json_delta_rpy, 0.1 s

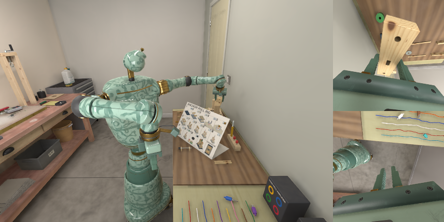R 586 -231 354, 0 0 -100, 91 -41 0, 17. L 265 715 266, -16 33 -93, -92 -40 2, 50. Base. Camera 964 -464 765, -71 57 -41, 65 76 -5

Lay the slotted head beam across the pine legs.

{"left": {"position": {"x": -17.5, "y": 19.9, "z": -4.6}, "rotation": {"roll": 0.6, "pitch": 0.4, "yaw": 3.1}, "grip": 0.36}}
